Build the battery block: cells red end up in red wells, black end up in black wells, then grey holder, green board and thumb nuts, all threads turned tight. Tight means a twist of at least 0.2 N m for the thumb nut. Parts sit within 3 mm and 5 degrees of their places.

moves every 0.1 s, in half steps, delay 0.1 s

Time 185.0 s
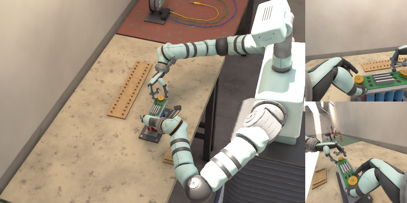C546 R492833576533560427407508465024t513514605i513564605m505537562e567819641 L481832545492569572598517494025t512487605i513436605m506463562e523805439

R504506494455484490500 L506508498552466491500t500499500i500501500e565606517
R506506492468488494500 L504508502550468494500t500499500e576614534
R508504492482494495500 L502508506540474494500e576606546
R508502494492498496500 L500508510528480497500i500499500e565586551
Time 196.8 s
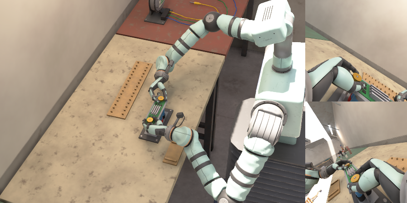C546 R493834574538526411408500460008t513524605i513553606m505537562e554783643 L480834546468526591595500533012t513477604i513443605m506463562e553844454

Rt500507498i501491497 Lt500496500i500503500
Rt502522491i504477489m500500498 Lt500501500i500503501
Rt504534482i507466479m500500497 Li500503501
Rt505537478i508465476 Li500504500
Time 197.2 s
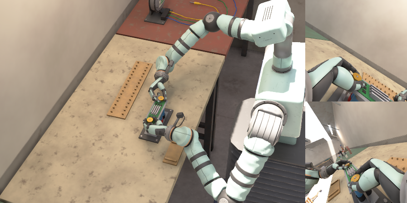C546 R493835574538526412408500460004t513527604i515549605m505537560e554783643 L480834546468526591595500533010t513477605i513446606m506463562e553844454

Rt505536479i506467478m500500498 Li500507500
Ri506469479m500500498 Li501507500
Rm500500498 Lt500491498i501509497
Rm500500498 L504496502t502475491i504522489m500500498
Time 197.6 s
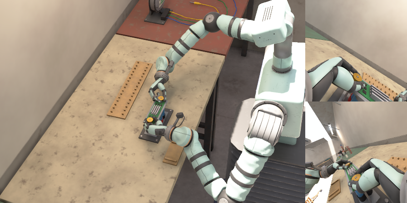C546 R493835573539526412408500460002t514529604i514546604m505539557e554783643 L480834546468526591594500533009t513478605i513449607m506463562e553844454

Lt504463482i507533478m500500497
Lt505463479i508535476
R500494504 L502496504t504464480m500500498
R504494498 L500494510i507533478m500500498
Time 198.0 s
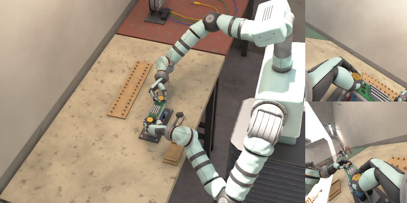C546 R494835573539526412408500460001t514529603i514547604m505540555e554783643 L479834547468526591595500533002t514472603i514453604m506462558e553845455

R506494490 L499494518i507531479m500500498
R509494486i506470481m500499499 L497494524m500500499
R511494483498506500500 L499492526500508500500
R509494484498516500500 L503492526500520500500i506525482m500502500e457472484
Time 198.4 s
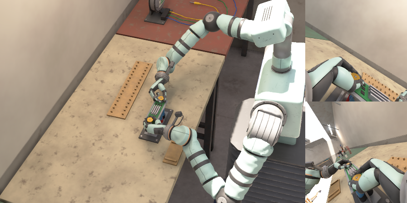C546 R493835572537527411408500461000t514529603i515543602m505540553e554783643 L478835548469526592595500532000t514473603i515460601m505460553e552845456

R509494484498526500500i506473481m500498500 L505492526500528500500e446458471
R509494484498530500500 L507492526500532500500e446450469
R509494486500528500500 L509492524500532500500i505522484e447446473
R509494486500526500500i505477483 L511490523500534500500
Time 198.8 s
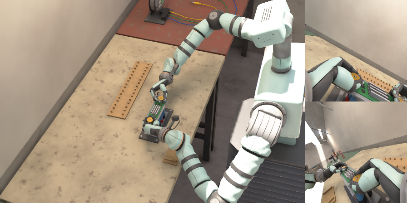C546 R492835572519526405402499480000t514527603i515539601m505540552e559785649 L479835549489526596599500512000t515473603i515462601m505461551e544836447

R509494486498524500500 L513490523500534500500
R509494486498522500500 L513490523500534500500
R511494485498520500500 L515490521500532500500
R511494485498518500500 L515492521500528498500
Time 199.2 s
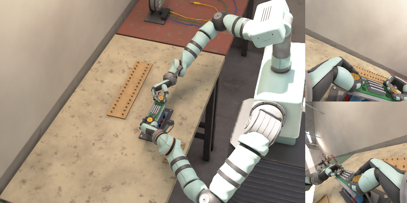C546 R491835572504526404400499496000t514526603i516538601m505540553e565791654 L480835549511526596599501488000t515473603i515462601m504462549e534822440

R511494485500516500500 L517492521500526498500
R509494486498516500500 L517492519502524498500
R509494486498516500500 L517492519502524498500
R509494486498516500500 L519490517502522498500
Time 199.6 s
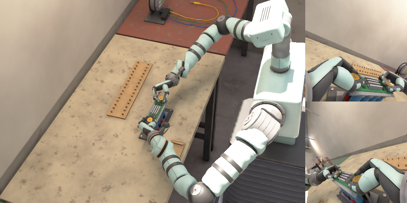C546 R491835572495526404400500505001t513526603i515538601m505541553e570797656 L481835549526526593596501472000t516473603i516463600m504462548e526810439

R509494484498516502500 L517490517502522498500
R509494484498516502500 L519490517500522498500
R509494484498516500500m501498500 L519490517500522498500
R509494484498516500500 L519490517502524498500
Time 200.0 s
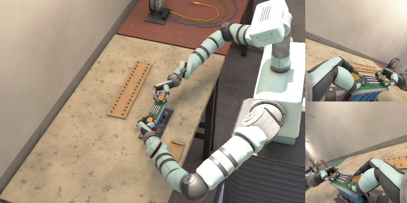C546 R490835572487526404401500514002t513525603i515538601m505541554e576807656 L481835549539526588591501460000t515472603i515462600m505463548e520800441

R509494482498518502500 L521490515500530500500
R509494484498520502500 L521490515500534500500
R509494484498522500500 L521490515500536500500
R507494484498524500500 L523490513500540500500
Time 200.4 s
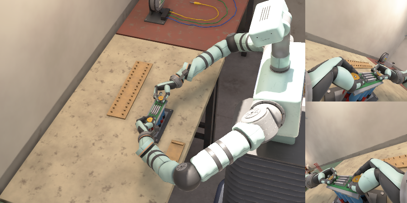C546 R490835572476527407403499524002t514525603i516538601m505541554e583821652 L482835549555526579582501443000t516472603i515462601m505463547e515792445

R507494484498526500500 L523490511500542498500
R507494484498530500500m500498500 L525490511500542498500
R505494484496532502500 L524490509500540500500
R505494484496532502500 L524490507500538500500
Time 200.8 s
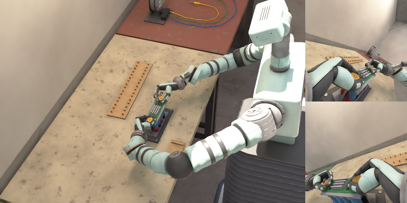C546 R489835573460527412409500541002t514525603i516537601m505542555e590836642 L483835548574526562564501423000t516472603i515461601m505463546e509788454

R503496484498532500500i505479484m500498500 L524490507500538500500
R503496484498532500500 L524490507500536500500
R503496486498534502500 L524490507500536498500
R501496486498534502500m500498500e510532409 L526490505500534498500
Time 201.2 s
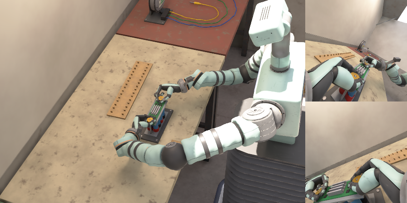C546 R489835573443527422419499559003t513525603i515538601m505544557e596847626 L484835547586526543545500411000t516471603i515459602m505463547e506789464

R499496486496534500500e502520424 L526490505500532500500
R501498486496534500500e500516428 L526490505500532500500
R501496486496526502500e497510440 L526490505500526500500i506526481m500499506
R499498486498514502500
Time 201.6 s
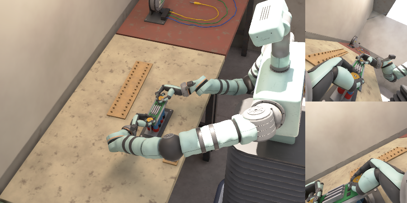C546 R488834574427527437434499576003t513525603i516536600m505545558e599852612 L484835547593526526527500404000t516471603i515458602m505463546e504791474

R499498486
L526490503502508498500
hold
hold
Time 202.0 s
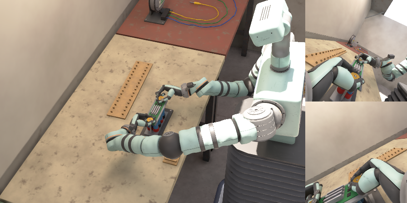C546 R488834574425527439437499577003t513525603i516536600m505545558e599853609 L484835546594526523524500403000t516471603i515459602m506463546e503791477

hold
R506496490t502521493i502489493m500499500e492498498 L516490501500502500500t501482493i503514493m500500503
R510496492496500502500t501500500i500499500m500500501e494498510 L508490500t500499500i500501500m500500501
R512496495t500499500i500500499e497498512 L504490498500502500500t500501500i500499500
R514498497t500498500i500499499e499498512 L500492496t500501500
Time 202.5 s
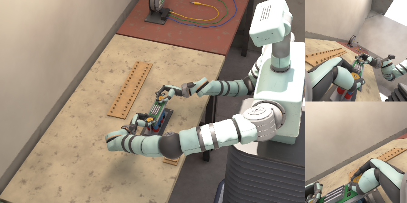C546 R489834574426526439436499577005t513525603i515539602m505546559e599852611 L484835547594526524525500403000t516473604i514457603m506463546e503792478

R514498501t500498500i500498498m500499499e501498514 L496494494t500500499i500500499
R516496503t500497500i500499499m500498499e503498514 L494494496t500501499i500499499
R516496505t500492501i499512501m500496500 L494494496t498508500i500489501m500501506
R514498507t500492501i499516501m500494501 L494494496t497512500i500484501m500501509
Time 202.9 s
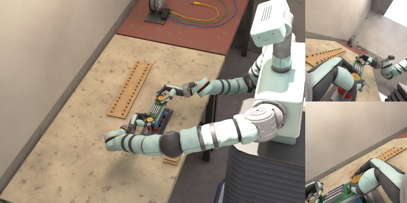C546 R490834574426525438436500577011t513522603i514547604m505546559e599852615 L483834546594526523524500403005t516475603i514452604m506463547e503793480

Rt500495501i499517500m500495502 L496496498t496512501i499483501m500500511
R504496504i500515500m500497501 Lt498505501i499490501m500500507
Ri500504500m500497502 Lt499500501i499498501m500500505
Ri500498501 Li500502500m500499504
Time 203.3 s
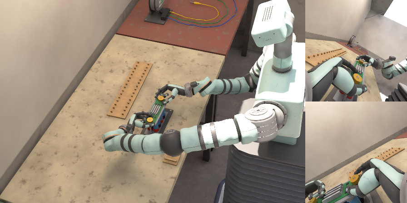C546 R492834575425525439437500577024t513515604i513565605m505540561e600852615 L482834546594526523524500403025t513487604i513434605m506464558e503793482

Rm500497501 Li500503500m500499504
hold
L504496498
L506496498
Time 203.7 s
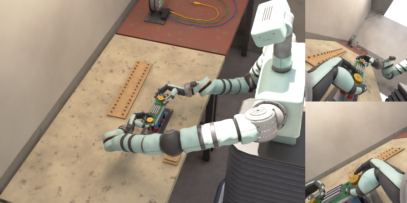C546 R491834575425525439437500577022t513515605i513564605m505537562e600852615 L481834546594526523524500403022t513485605i513437605m506464562e503794482

hold
L504496500
hold
hold
R502498502502472498500 L502496500500486500500
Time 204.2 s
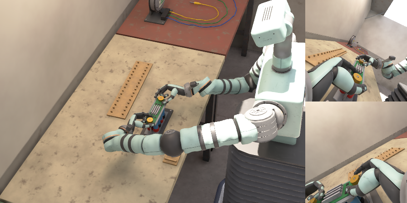C546 R491834575425525439437500577022t513515605i513563606m505536562e600852615 L482834545594526523524500403022t513485605i513437605m506463562e503793481

R502500502502446498500e467436638 L500498500500470500500
R500498506500438500500 L500496498500462500500
R498496506500436500500 L504496496500458500500
R498494504500442498500 L506496496500456500500
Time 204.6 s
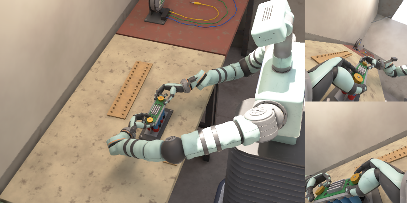C546 R492835574448526419416500554022t513515605i513563606m505536562e595841637 L481834546588526540541500409022t513485605i513437605m506463562e505791470

R498494506500450498500 L504496494500452500500
R498496506500460500500 L504498494500448502500
R498494506500466500500 L506498494500446502500
R498494504500468500500 L506498496502446500500
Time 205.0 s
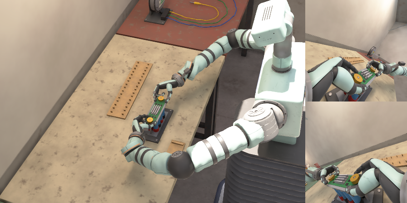C546 R492835574481526405402500520022t513515605i513563606m505536562e581814656 L481834546568526568571500429022t513485605i513437605m506463562e510789452

R498496502500466500500 L506498498502448500500
R498496498502460500500 L506498498500456500500
R500496494502456498500 L506498500498466500500
R502498496502470498500 L504500500500470500500
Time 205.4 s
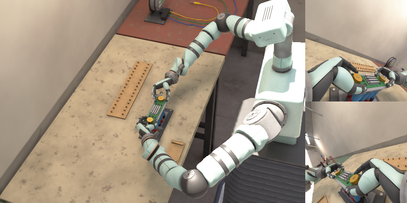C546 R492834575506525403400499493022t513515605i513563606m505536562e567791655 L481834546539525589592500460022t513485605i513437605m506463562e520797440

L504498502500472500500
L506496506500470502500
L506496508500470502500
L504496504502480500500
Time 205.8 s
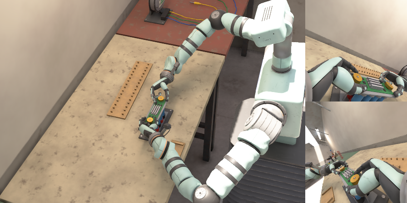C546 R493835574519526405402500480022t513515605i513563606m505536562e561786651 L481834547518526595598500481022t513485605i513437605m506463562e531814437

L502496502502492500500
Rm501501501
hold
Lm499500500
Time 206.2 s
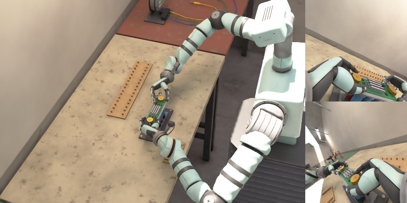C546 R493835574519526405402500480022t513515605i513563606m505536562e561786651 L481834547509526596600500490022t513485605i513437605m506464562e536822438

hold
L500498502
L500498504
Lm500500501
hold
Rm499500501
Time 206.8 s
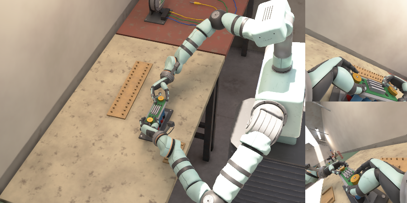C546 R493835574519526405402500480022t513515605i513563606m505537562e561786651 L480834547509525596600500490022t513485605i513437605m505464561e536822439

Lm500499502
Rt500505500i500495500 Lt500494500i500505500m500500501
hold
Rt500505500i500494500m500499500 Li500505500
Rt500504500i500494500m501500500 Lt500495500i500505500
Rt500504500i500494500m501500500 Lt500495500i500505500
